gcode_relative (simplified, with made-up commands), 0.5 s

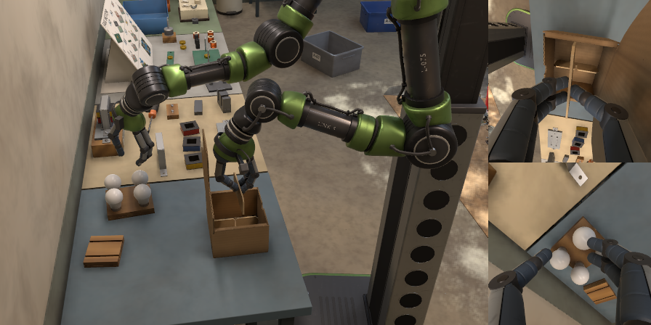R 660 15 942, 7 0 -100, -91 41 -6, 48, tips 0 -33 146, 12 32 146, -12 32 146. L 366 193 987, -6 -12 -99, 97 23 -9, 0, tips 0 8 145, 12 -8 146, -12 -8 146. Base. Camera 304 1170 1734, 4 -82 -57, -100 -5 -1

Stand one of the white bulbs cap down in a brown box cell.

T1 G91 G1 X7.0 Y2.3 Z-8.4 A-0.5 B0.8 C0.6 S47.6
T2 G91 G1 X1.8 Y-2.7 Z-39.5 A0.3 B-0.2 C-0.5 S0.0
